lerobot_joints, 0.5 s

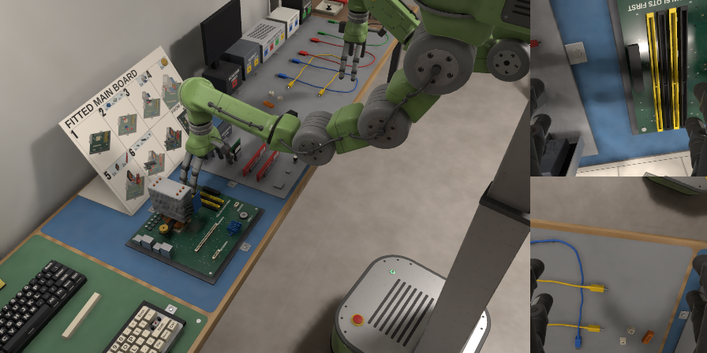R joints 6 -19 80 56 113 156 -3, 478 -236 160, 0 0 -100, -34 94 0, 126, tips 18 -74 147, 18 74 147, -18 74 147, -18 -74 147. L joints 16 24 18 62 131 132 25, 575 339 59, 0 0 -100, 1 100 0, 126, tips 18 74 147, 18 -74 147, -18 -74 146, -18 74 147. Torso joints 742. Base. Camera -147 958 930, 46 -56 -69, -78 -63 -2
{"right_j1.pos": 5.5, "right_j2.pos": -19.4, "right_j3.pos": 79.5, "right_j4.pos": 55.9, "right_j5.pos": 112.7, "right_j6.pos": 156.2, "right_j7.pos": -2.9, "right_grip.pos": 100, "right_thumb_x.pos": 18.4, "right_thumb_y.pos": -73.8, "right_thumb_z.pos": 146.7, "right_index_x.pos": 18.4, "right_index_y.pos": 73.6, "right_index_z.pos": 146.7, "right_middle_x.pos": -18.4, "right_middle_y.pos": 73.6, "right_middle_z.pos": 146.7, "right_ring_x.pos": -18.4, "right_ring_y.pos": -73.6, "right_ring_z.pos": 146.7, "left_j1.pos": 15.9, "left_j2.pos": 24.2, "left_j3.pos": 18.3, "left_j4.pos": 62.2, "left_j5.pos": 131.3, "left_j6.pos": 132.3, "left_j7.pos": 25.1, "left_grip.pos": 100, "left_thumb_x.pos": 18.5, "left_thumb_y.pos": 74.3, "left_thumb_z.pos": 146.8, "left_index_x.pos": 18.4, "left_index_y.pos": -73.8, "left_index_z.pos": 146.6, "left_middle_x.pos": -18.4, "left_middle_y.pos": -73.8, "left_middle_z.pos": 146.4, "left_ring_x.pos": -18.4, "left_ring_y.pos": 74.4, "left_ring_z.pos": 146.8, "t1.pos": 742.0, "forward.pos": 0.0, "left.pos": 0.0, "turn_left.pos": 0.0}

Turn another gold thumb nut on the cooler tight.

{"right_j1.pos": 5.5, "right_j2.pos": -19.3, "right_j3.pos": 79.4, "right_j4.pos": 55.8, "right_j5.pos": 112.7, "right_j6.pos": 156.2, "right_j7.pos": -2.9, "right_grip.pos": 100, "right_thumb_x.pos": 18.4, "right_thumb_y.pos": -73.8, "right_thumb_z.pos": 146.7, "right_index_x.pos": 18.4, "right_index_y.pos": 73.6, "right_index_z.pos": 146.7, "right_middle_x.pos": -18.4, "right_middle_y.pos": 73.6, "right_middle_z.pos": 146.7, "right_ring_x.pos": -18.4, "right_ring_y.pos": -73.6, "right_ring_z.pos": 146.7, "left_j1.pos": 16.0, "left_j2.pos": 23.9, "left_j3.pos": 17.8, "left_j4.pos": 62.6, "left_j5.pos": 132.2, "left_j6.pos": 131.1, "left_j7.pos": 25.8, "left_grip.pos": 100, "left_thumb_x.pos": 18.5, "left_thumb_y.pos": 74.3, "left_thumb_z.pos": 146.8, "left_index_x.pos": 18.4, "left_index_y.pos": -74.7, "left_index_z.pos": 146.2, "left_middle_x.pos": -18.4, "left_middle_y.pos": -73.6, "left_middle_z.pos": 146.3, "left_ring_x.pos": -18.4, "left_ring_y.pos": 74.4, "left_ring_z.pos": 146.9, "t1.pos": 742.0, "forward.pos": 0.1, "left.pos": 0.1, "turn_left.pos": 0.0}
